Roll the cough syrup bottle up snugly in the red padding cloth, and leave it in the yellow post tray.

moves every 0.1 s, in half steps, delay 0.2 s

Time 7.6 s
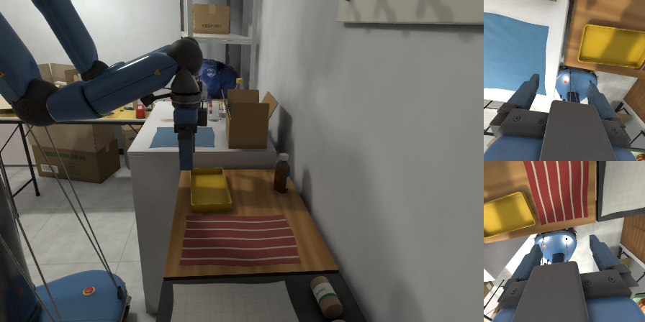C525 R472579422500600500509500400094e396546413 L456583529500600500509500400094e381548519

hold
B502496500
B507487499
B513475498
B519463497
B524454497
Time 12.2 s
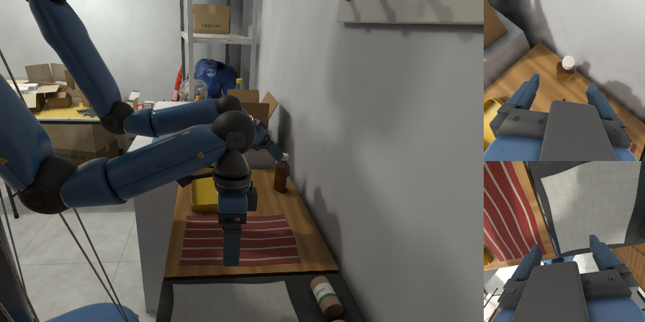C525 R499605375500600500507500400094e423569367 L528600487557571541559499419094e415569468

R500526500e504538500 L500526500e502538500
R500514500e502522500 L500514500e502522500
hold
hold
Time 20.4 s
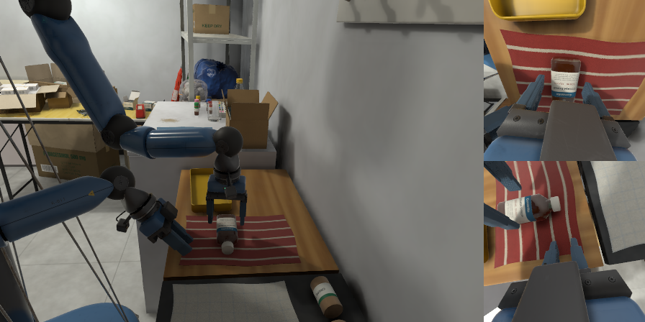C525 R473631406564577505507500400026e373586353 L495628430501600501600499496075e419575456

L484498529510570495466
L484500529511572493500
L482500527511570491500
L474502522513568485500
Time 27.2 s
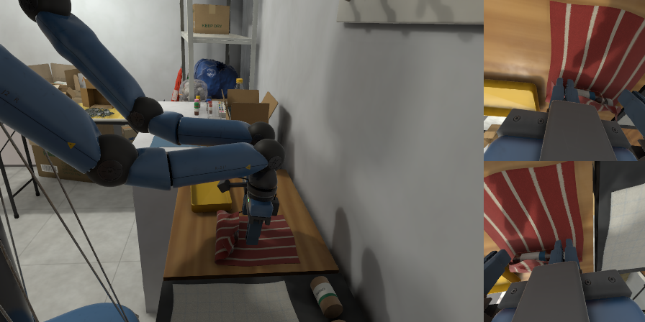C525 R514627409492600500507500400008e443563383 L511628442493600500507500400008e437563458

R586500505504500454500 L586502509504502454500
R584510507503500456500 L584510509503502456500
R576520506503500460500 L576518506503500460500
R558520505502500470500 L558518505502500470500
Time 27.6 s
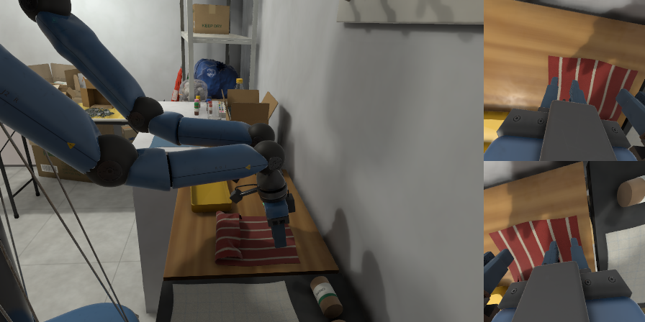C525 R532628410524597502507500400026e443563383 L530628444524597502507501400026e437563458

R536514503501500482500 L536514503501500482500
R516506501501500490500 L516506501
hold
L500498500500500498500
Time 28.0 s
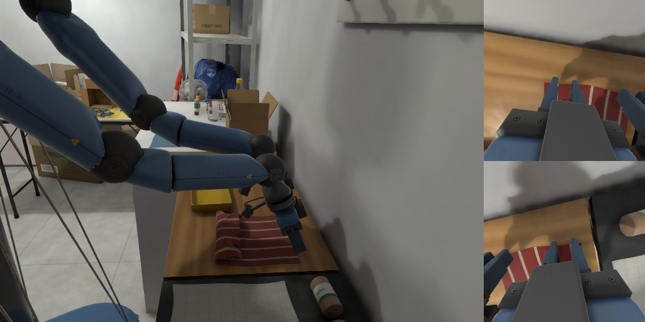C525 R543631411541591503507500400026e444562383 L541631445541591503507501400026e439561458

hold
hold
R502506502 L500506502
R502512504 L498514504
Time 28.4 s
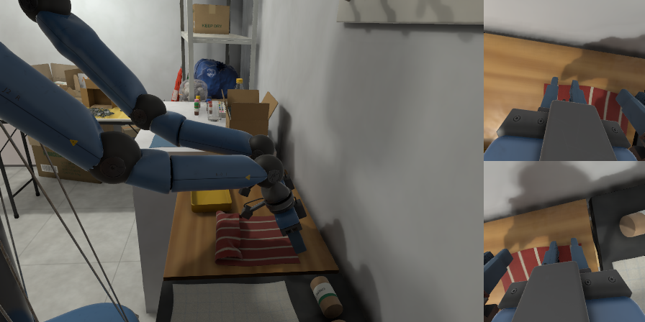C525 R543631411542591503507500400026e444562383 L541631445542591503507501400026e439561458

R500516504 L500518504
R500518504 L500518504
R500518502 L500516502
R500514500500500500493 L498514500500500500493
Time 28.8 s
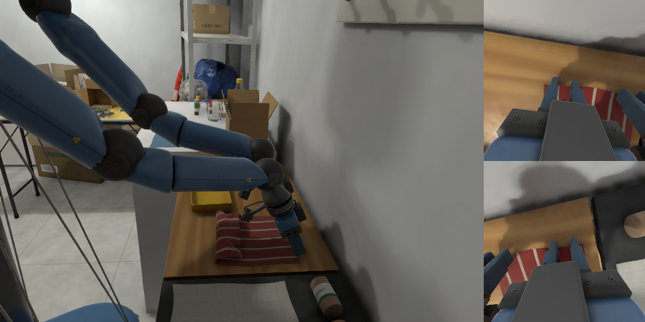C525 R543634411542591503507500400026e445561384 L541635445542591504507501400026e440560458

R498510500
R500510502500500502490 L498512498500500502490
R500510502500500502490 L500512498500500502490
R500510500500500502492 L498512500500500502492
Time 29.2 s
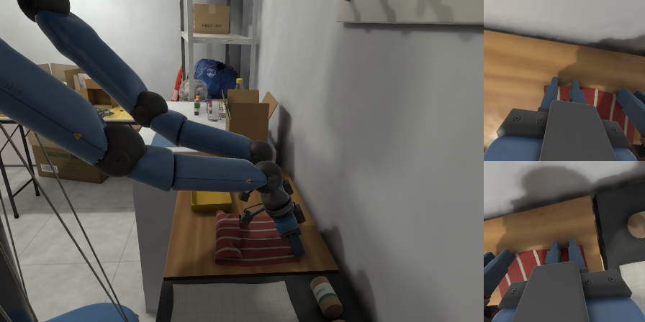C525 R543635412543590503507500400017e446559384 L541635445543590503507500400019e441559458

R500510502500500502497
L498512500502500502492
R498510502498500502495 L498512498
L498512500500500502495
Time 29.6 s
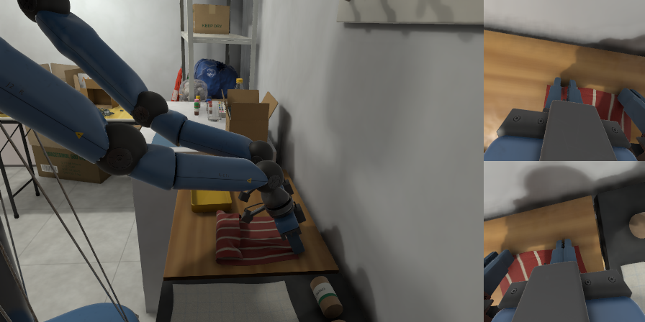C525 R543635413543590504507501400004e447559385 L541635444543590503507500400009e441559458

L498512500
hold
hold
R496498498500500500500 L494498502502500500500
R490482497500500498500 L490482501502500498500
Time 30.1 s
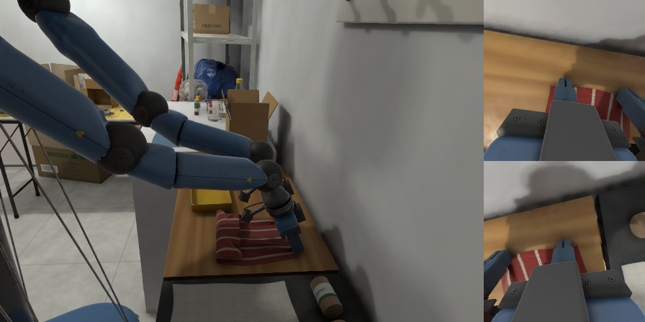C525 R543635413542590503507500400002e447558385 L541635444543590503507500400002e441559457

R482452495500500494500 L482454501500500494500
R468430494501500490500 L470430502501500492500
R450424492501500488500 L452422500501500488500
R437426491499502486500 L438426499503500484500
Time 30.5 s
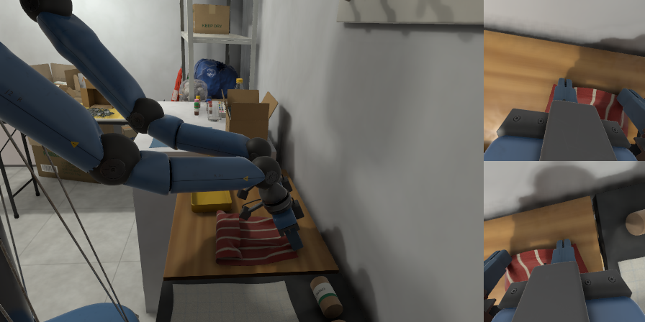C525 R542631412544590503507500400002e441565383 L539631444545589503507500400002e435565458

R427436490499502482500 L424436498503500482500
R419446490500500480500 L416446497504500480500
R411460489500500478500 L410462497504500478500
R405474489500502474500 L404476495504500476500
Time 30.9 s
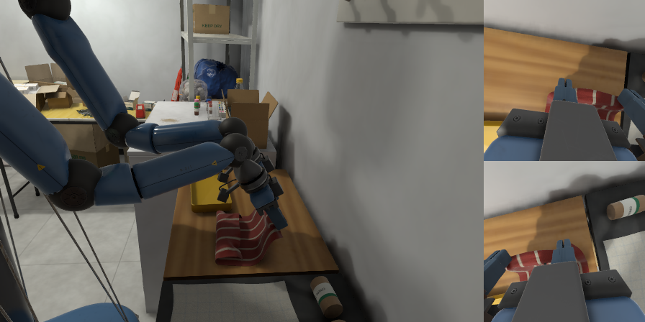C525 R529615411554584504507501400002e424577379 L526615443554584503507500400002e418577460

R405490489500502472500 L402490494504498474500
R406504491502500474500 L404504497502498474500
R410516491502500476500 L412516497502500476500
R416526491500500478500 L418526498504500478500
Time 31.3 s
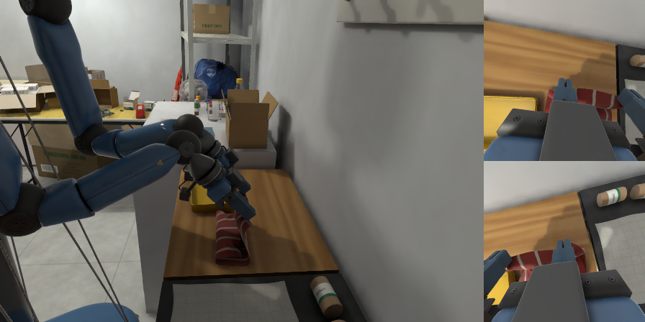C525 R511609410567575505507500400002e400585371 L509609442566575504506500400002e393585465

R426532492500500480500 L424532496504500478500
R435536491500502480500 L434536497504500480500
R450544492501502482500 L450544498501500484500
R468550496501500486500 L468550501501500486500
